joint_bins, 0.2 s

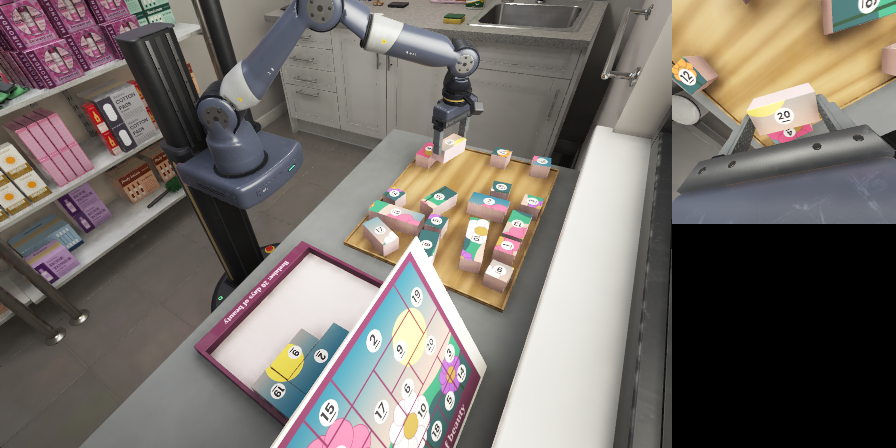R joints -31 58 51 0 70 50, 576 310 105, 0 0 -100, -33 -94 0, 86. Torso joints 556. Base. Camera 843 -542 653, -46 55 -69, 82 56 -10

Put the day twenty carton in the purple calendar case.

145 110 161 129 113 106 178 128 128 128 128
